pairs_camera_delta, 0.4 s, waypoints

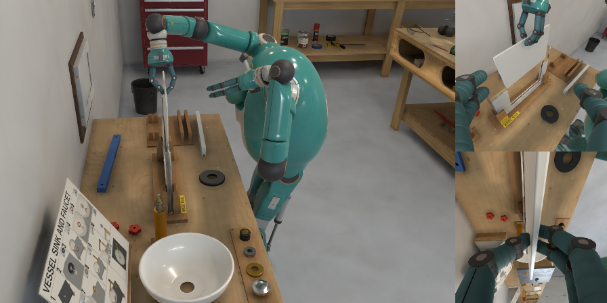R -230 -224 1636, 10 98 17, 97 -14 18, 0, tips 0 -7 145, 12 10 146, -12 9 147. L -9 -214 1467, -72 8 69, 62 -38 69, 110, tips 0 64 146, 12 -63 147, -12 -63 147. Base. Camera 1069, 3 -86 -51

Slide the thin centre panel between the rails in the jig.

R: position x=+1 y=+12 z=-2 rotation rx=-0.2 ry=+0.0 rz=+0.0 thumb thumb_x=+0 thumb_y=+26 thumb_z=-16 index index_x=+0 index_y=-20 index_z=-10 middle middle_x=+0 middle_y=-21 middle_z=-10 | L: position x=+0 y=+0 z=+0 thumb thumb_x=+0 thumb_y=+0 thumb_z=+0 index index_x=+0 index_y=+0 index_z=+0 middle middle_x=+0 middle_y=+1 middle_z=+0 | base forward=+0 left=+0 turn_left=+0.0
